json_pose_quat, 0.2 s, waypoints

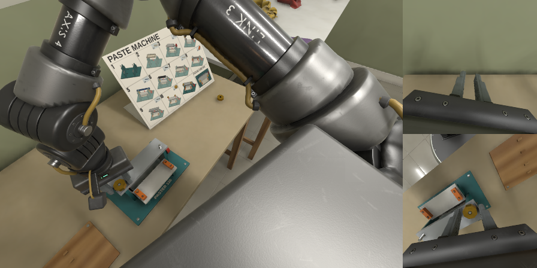R 372 35 927, 1 0 -100, 3 100 0, 41. L 616 422 990, 81 7 -58, 9 -100 0, 21. Base. Camera 109 -43 1390, 47 -35 -81, -59 -80 0
{"right": {"position": [0.372, 0.035, 0.927], "rotation": [0.004, 0.013, 1.000, 0.001], "gripper": 0.041}, "left": {"position": [0.616, 0.422, 0.990], "rotation": [0.021, -0.887, -0.038, -0.460], "gripper": 0.021}, "base": [0.000, 0.000, 0.000]}

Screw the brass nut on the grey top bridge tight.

{"right": {"rotation": [0.004, 0.017, 1.000, 0.001], "gripper": 0.001}}
